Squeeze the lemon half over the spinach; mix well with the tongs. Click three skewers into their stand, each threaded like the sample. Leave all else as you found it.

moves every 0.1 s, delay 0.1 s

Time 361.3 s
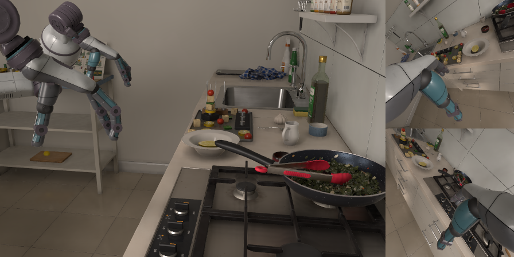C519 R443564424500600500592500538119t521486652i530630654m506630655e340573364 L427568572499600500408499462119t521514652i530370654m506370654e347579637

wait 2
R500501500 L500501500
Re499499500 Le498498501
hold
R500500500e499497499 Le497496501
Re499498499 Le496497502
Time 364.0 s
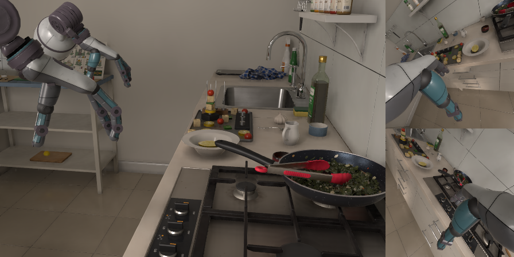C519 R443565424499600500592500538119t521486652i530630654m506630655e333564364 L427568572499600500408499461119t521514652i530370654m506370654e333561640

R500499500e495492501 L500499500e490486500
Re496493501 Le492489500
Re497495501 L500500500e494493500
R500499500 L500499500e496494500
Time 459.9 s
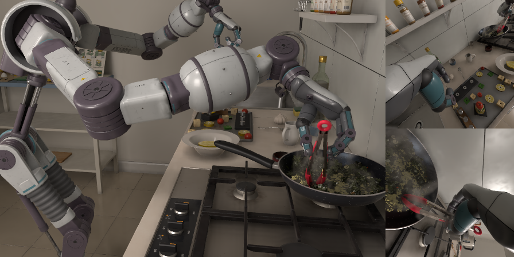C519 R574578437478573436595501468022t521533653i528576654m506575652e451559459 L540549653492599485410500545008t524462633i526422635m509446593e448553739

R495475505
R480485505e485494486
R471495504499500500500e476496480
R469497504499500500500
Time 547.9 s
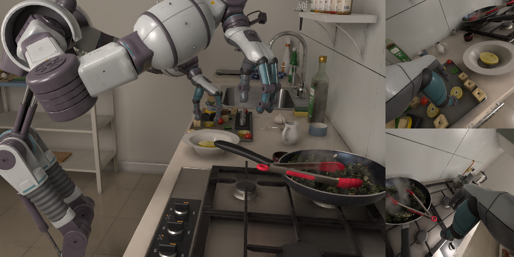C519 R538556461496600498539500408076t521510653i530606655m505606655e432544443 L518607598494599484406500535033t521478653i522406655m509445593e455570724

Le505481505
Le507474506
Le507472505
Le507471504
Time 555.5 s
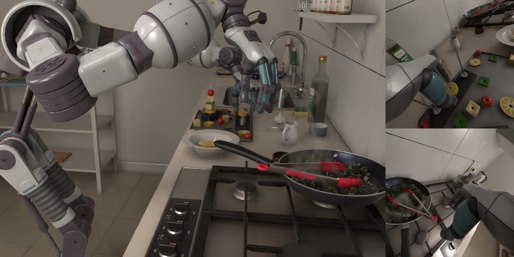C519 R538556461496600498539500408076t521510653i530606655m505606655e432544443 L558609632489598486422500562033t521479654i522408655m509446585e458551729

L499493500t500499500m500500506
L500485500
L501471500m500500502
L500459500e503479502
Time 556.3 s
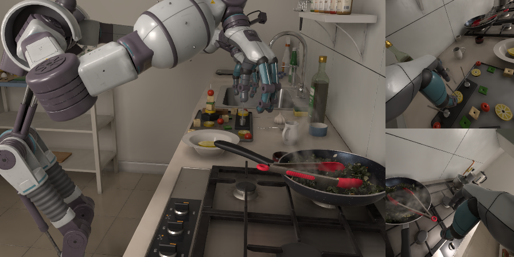C519 R538555461496600498539500408076t521510653i530606655m505606655e432543443 L558586631489598486422500562033t521479654i521406655m509446592e459540730

L474491493502498499500
L463510491502497499500
L456524488502497498500m500500501e484505517
L454528487503497498500e485506515
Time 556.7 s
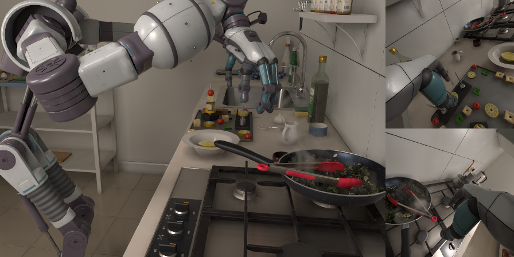C519 R538556461496600498539500408076t521510653i530606655m505606655e432544443 L546582628491599489420500559033t521479654i521406655m509446592e454538737

L453531486503497498500e487509512
L455533486503497499500e489513509
L463533490502497499500e491515506
L473534492502498499500e494516503
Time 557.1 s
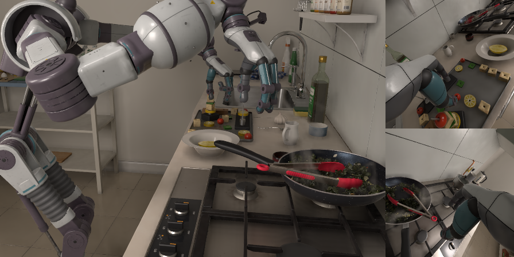C519 R538556461496600498539500408076t521510653i530606655m505606655e432543443 L527596623495600493417500555032t521479654i521406655m509446593e449543741

L484529496501499500500
L493521498
L499510500
L500504500
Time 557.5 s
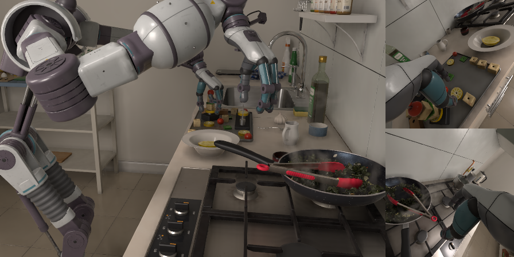C519 R538556461496600498539500408076t521510653i530606655m505606655e432544443 L521606621496600494416500554032t521479654i521406655m509446593e447548741

hold
hold
L500510499
L501520499
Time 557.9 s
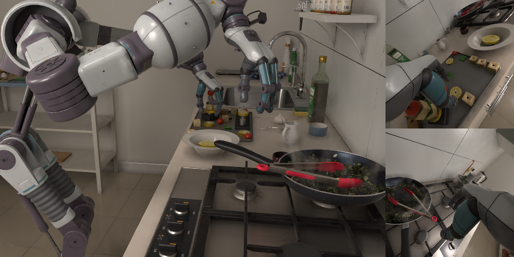C519 R538556461496600498539500408076t521510653i530606655m505606655e432544443 L521607621496600494416500554032t521479654i521406655m509446593e447548741

L500527500
L501525500500499499500e498511499
L500517500
L500508500
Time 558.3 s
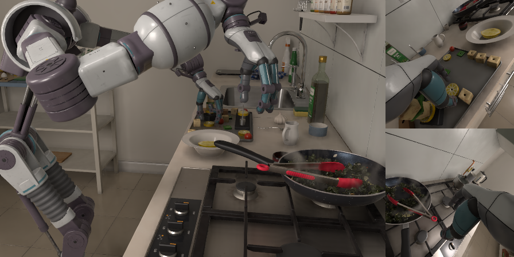C519 R539556461496600498539500408076t521510653i530606655m505606655e432544443 L521617621496600494416500554032t521479654i521406655m509446593e447553740

hold
Lt500497500i500502500
Lt500494500i501505500
hold
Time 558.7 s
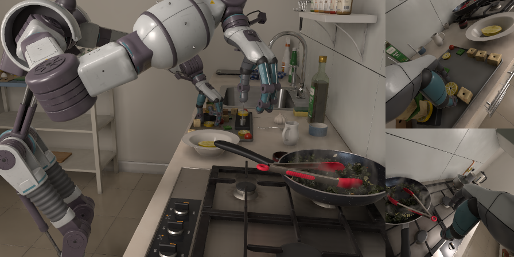C519 R538556461496600498539500408076t521510653i530606655m505606655e432544443 L521618621496600494416500554032t521478654i521407655m509446593e447553740

Lt500494500i501505500
Lt500494499i500505500
Lt500494499i500505500
Lt500497499i500502499
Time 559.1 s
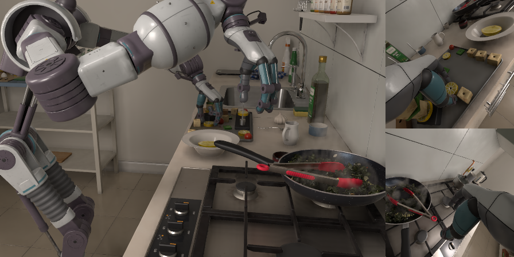C519 R538556461496600498539500408076t521510653i530606655m505606655e432544443 L521618621496600494416500554025t521474654i522411655m509446593e447553740

Lt501494499i501505499m500500497
Lt501490498i501509498m500501496
L500502500
Lm500500496
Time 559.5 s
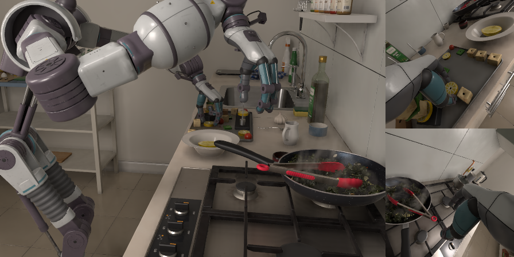C519 R538556461496600498539500408076t521510653i530606655m505606655e432544443 L521618621496600494416500554024t521473653i522412654m509446590e447553740

Lm500500496
Lm500500496
Lm500500496
hold
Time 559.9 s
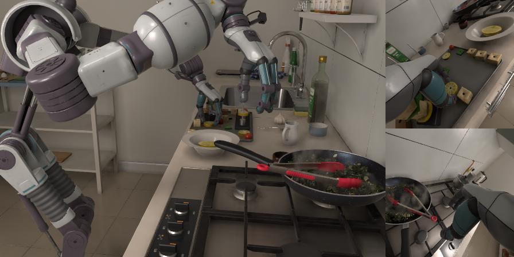C519 R538556461496600498539500408076t521510653i530606655m505606655e432544443 L521618621496600494416500554024t521473653i522412654m509447585e447553740

Lm500500496
hold
Lm500499497
hold
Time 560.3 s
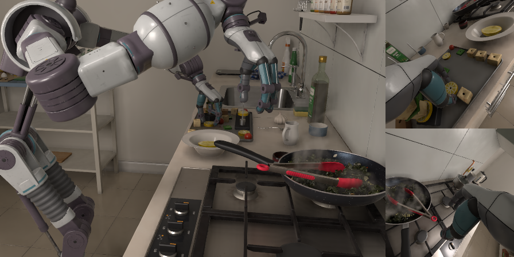C519 R538556461496600498539500408076t521510653i530606655m505606655e432544443 L521618621496600494416500554024t521473653i522412654m509446581e447553740

L500501500
L500496500m500499499
L500489500
L500475500
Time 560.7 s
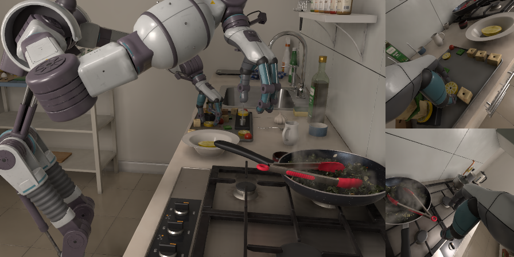C519 R538556461496600498539500408076t521510653i530606655m505606655e432544443 L521617621496600494416500554024t521473653i522412654m509445579e447552740

L500464500
L500453500e504474503
L501448501500501500500e504470503
L506449505500502501500e503471502
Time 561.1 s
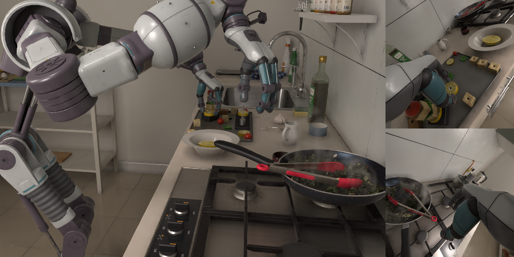C519 R538556461496600498539500408076t521510653i530606655m505606655e432544443 L521600621497600494416500554024t521473653i522412654m509445579e448543742

L513455509500503501500e501476502
L523465516500505500500
L532475522500507500500
L540483528500509501500
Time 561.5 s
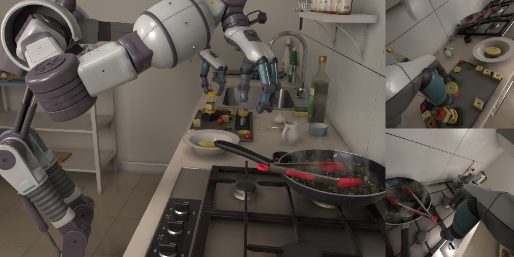C519 R538556461496600498539500408076t521510653i530606655m505606655e432543443 L528583626496600494419500559024t521473653i522412654m509445579e448535742

L545486531500510500500
L547489532500510500500e508497493
L546490532500510500500e511497490
L540490528500509499500
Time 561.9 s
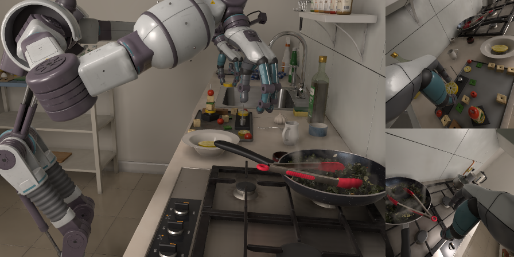C519 R538556461496600498539500408076t521510653i530606655m505606655e432544443 L547577639494600495428500570024t521473653i522412654m509445579e452534739

L533492523500507499500
L524495516501505500500
L515497510501503500500
L507498505501502499500
